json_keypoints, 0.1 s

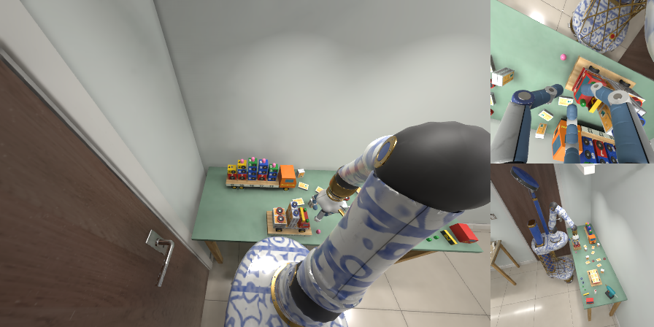R 329 -133 158, 1 1 -100, 8 100 1, 33, tips 0 -25 147, 21 12 146, -21 12 147. Base. Camera 18 156 800, 66 4 -75, 6 -100 0
{"arm": {"points": [327.8, -134.5, 277.6, 327.2, -159.7, 157.3, 331.2, -107.0, 157.9], "thumb": [0.0, -24.7, 146.6], "index": [21.4, 11.8, 146.4], "middle": [-21.2, 11.8, 146.6]}, "base": [0.0, 0.0, 0.000]}

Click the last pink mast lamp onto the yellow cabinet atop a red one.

{"arm": {"points": [306.4, -162.1, 224.4, 308.3, -189.5, 104.6, 307.6, -136.4, 104.2], "thumb": [0.0, -24.5, 145.9], "index": [21.7, 11.3, 146.3], "middle": [-21.5, 11.3, 146.5]}, "base": [0.0, 0.2, 0.000]}
